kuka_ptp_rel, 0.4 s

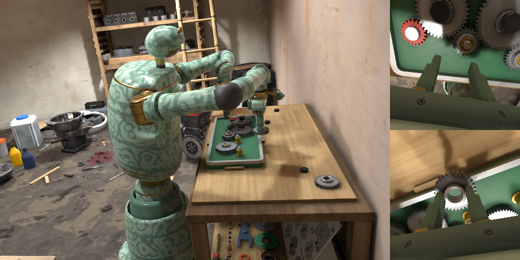R joints 114 21 -95 95 -115 106 -131, 514 -57 104, 0 0 -100, -16 -99 0, 34. L joints 114 39 -90 134 134 -108 124, 370 124 105, 0 0 -100, -10 -100 0, 44. Torso joints 212. Base. Camera 470 -1356 617, -16 92 -36, 99 13 -11

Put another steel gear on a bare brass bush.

R: PTP_REL {A1 0.26, A2 13.05, A3 1.48, A4 15.39, A5 -1.24, A6 2.25, A7 3.25}
R: GRIP(0.0)
L: PTP_REL {A1 -0.25, A2 0.07, A3 -0.05, A4 -0.07, A5 -0.22, A6 0.02, A7 -0.15}
SET_torso({t1 0.9})
